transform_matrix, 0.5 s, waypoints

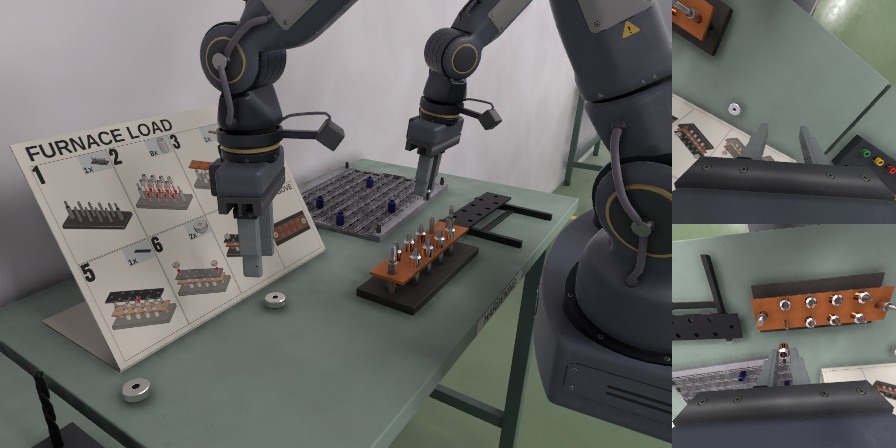R 406 -95 126, 14 -1 -99, 9 100 0, 16. L 459 291 146, 0 0 -100, -40 92 0, 44. Base. Camera 100 716 418, 47 -79 -39, -86 -51 -1
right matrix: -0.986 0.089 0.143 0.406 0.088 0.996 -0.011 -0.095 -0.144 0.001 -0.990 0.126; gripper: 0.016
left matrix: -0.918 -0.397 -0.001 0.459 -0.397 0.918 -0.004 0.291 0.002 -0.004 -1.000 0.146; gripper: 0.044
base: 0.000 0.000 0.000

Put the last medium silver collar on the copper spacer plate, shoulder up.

right matrix: -0.986 0.089 0.138 0.386 0.089 0.996 -0.009 -0.086 -0.139 0.003 -0.990 0.109; gripper: 0.000
left matrix: -0.918 -0.397 0.000 0.459 -0.397 0.918 -0.005 0.291 0.002 -0.004 -1.000 0.146
